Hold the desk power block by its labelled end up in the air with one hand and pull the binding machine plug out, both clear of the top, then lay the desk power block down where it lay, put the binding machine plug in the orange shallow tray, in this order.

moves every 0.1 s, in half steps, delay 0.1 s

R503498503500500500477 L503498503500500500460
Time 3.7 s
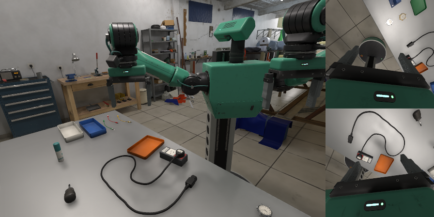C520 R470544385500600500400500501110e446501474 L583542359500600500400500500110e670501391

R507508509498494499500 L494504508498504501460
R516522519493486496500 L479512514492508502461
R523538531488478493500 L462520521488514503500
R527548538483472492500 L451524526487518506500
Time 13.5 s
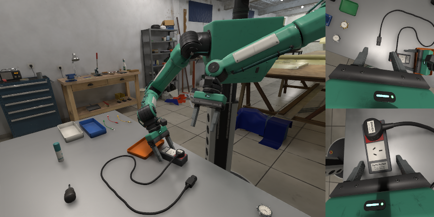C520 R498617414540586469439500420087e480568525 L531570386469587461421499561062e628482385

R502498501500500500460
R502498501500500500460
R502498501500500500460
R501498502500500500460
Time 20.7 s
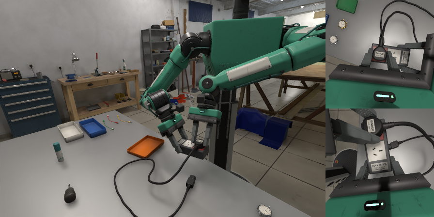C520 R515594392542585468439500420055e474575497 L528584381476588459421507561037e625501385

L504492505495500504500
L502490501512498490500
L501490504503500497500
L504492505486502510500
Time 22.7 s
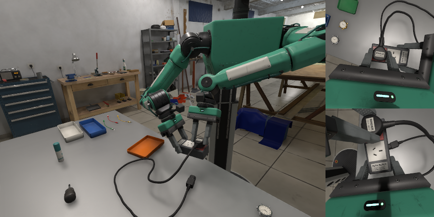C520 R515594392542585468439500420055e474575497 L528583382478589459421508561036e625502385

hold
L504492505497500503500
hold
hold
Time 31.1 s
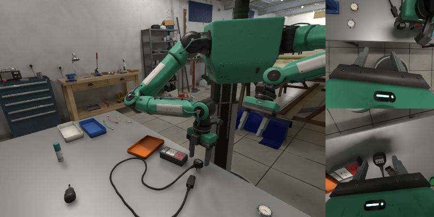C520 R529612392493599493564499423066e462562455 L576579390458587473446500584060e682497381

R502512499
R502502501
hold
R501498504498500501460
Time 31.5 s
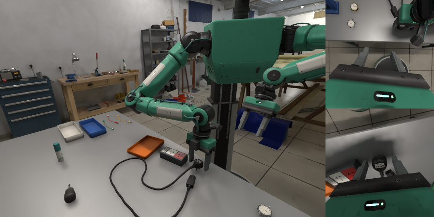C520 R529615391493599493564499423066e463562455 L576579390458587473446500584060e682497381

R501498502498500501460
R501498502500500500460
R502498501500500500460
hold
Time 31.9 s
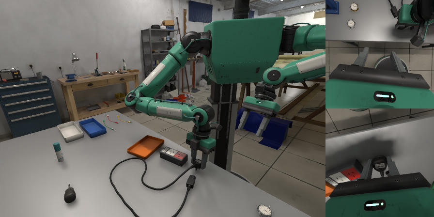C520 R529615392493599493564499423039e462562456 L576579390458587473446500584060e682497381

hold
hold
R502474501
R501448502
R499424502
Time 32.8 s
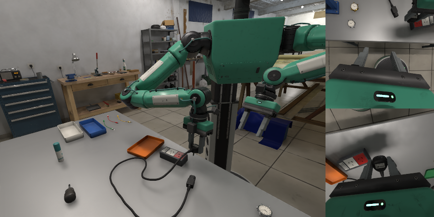C520 R523595396493600493566499425038e454552457 L577579390458587474446500584060e682497381

R419490568503492497500
R416496571503490497500
R416498571504490499500
R417496569502490499500
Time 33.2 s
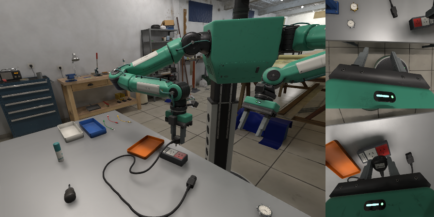C520 R506594411496600495571499430038e439525474 L576579390458587473446500584060e682497381

R419496568501492498500
R417496569503492497500
R417496569503490497500
R415496569503490497500
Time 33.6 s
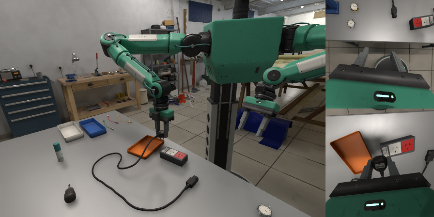C520 R489594424498600496576499435038e436482476 L576579390458587473446500584060e682497381

R417502569501492498500
R433526556501494498500
R452550542502494499500 L501498502
R474568526
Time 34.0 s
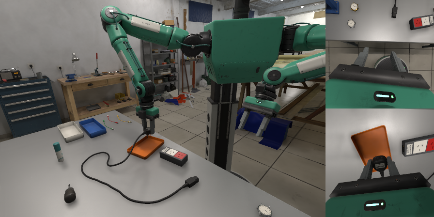C520 R474600436500600498579498439038e440467474 L577579390458587473446500584060e682497381

R491570513
R501556504
R502538501
R504518501
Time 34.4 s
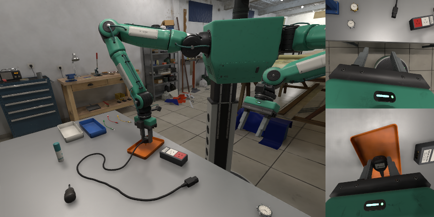C520 R473612437500600498580499440038e436480475 L576579390458587473446500584060e682497381

R502508501
hold
hold
hold
R501498502500500500523
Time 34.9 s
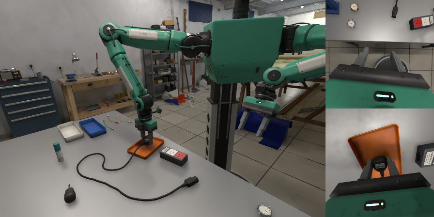C520 R473613437500600498580499439038e436482475 L576579390458587473446500584060e682497381

hold
hold
hold
R503494503
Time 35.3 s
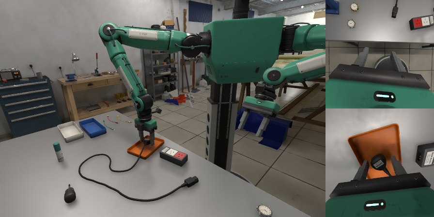C520 R473613437500600498580499439061e436482475 L576579390458587473446500584060e682497381

R503478503
R502460501
R502440501e514438498
R502426501e520420499
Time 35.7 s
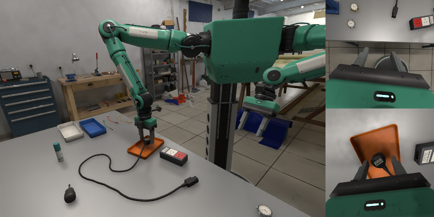C520 R473608437500600498580499439061e438473475 L576579390458587473446500584060e682497381

R503418503e528408496
R501416504e536402494
R502426501
R502440501
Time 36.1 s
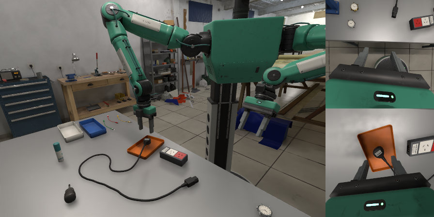C520 R473592437500600498580499439061e445454474 L576579390458587473446500584060e682497381

R502466501
R501488502
hold
hold
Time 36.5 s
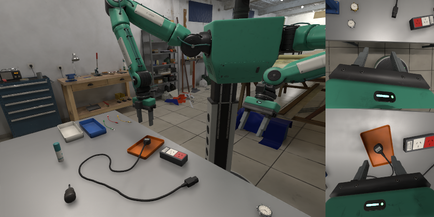C520 R473586437500600498580499440061e448449473 L576579390458587473446500584060e682497381

hold
hold
hold
hold
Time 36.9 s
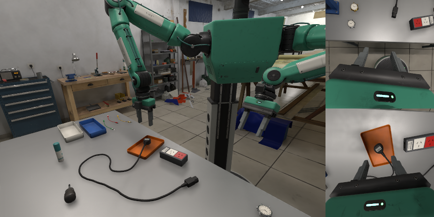C520 R473586437500600498580499440061e448449473 L576579390458587473446500584060e682497381

hold
hold
hold
hold
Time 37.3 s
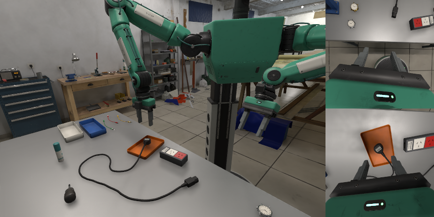C520 R473586437500600498580499440061e448449473 L576579390458587473446500584060e682497381

hold
hold
hold
hold
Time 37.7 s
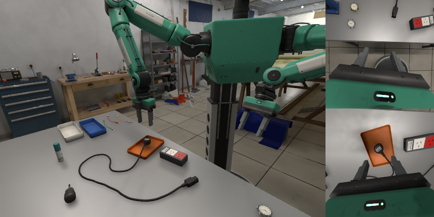C520 R473586437500600498580499440061e448449473 L576579390458587473446500584060e682497381

done
